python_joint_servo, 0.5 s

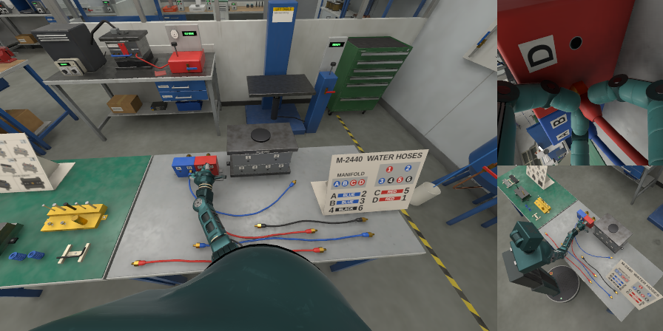R joints -44 17 64 69 32 148, 564 379 58, 68 56 -48, -70 27 -66, 13, tips 0 -9 131, 15 9 137, -15 9 137. Torso joints 728. Base. Camera 103 17 767, 61 14 -78, 22 -98 0
arm.servo_j([-0.769, 0.302, 1.117, 1.205, 0.554, 2.576])
arm.gripper.move(0.013)
arm.move_thumb(0.000, -0.009, 0.131)
arm.move_index(0.015, 0.009, 0.137)
arm.move_middle(-0.015, 0.009, 0.137)
torso.move(0.728)
base.move(0.000, 0.000, 0.000)

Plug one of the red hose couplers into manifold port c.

arm.servo_j([-0.762, 0.292, 1.141, 1.221, 0.543, 2.556])
arm.gripper.move(0.040)
arm.move_thumb(0.000, -0.033, 0.139)
arm.move_index(0.023, 0.013, 0.136)
arm.move_middle(-0.023, 0.013, 0.136)
base.move(0.000, 0.000, 0.001)
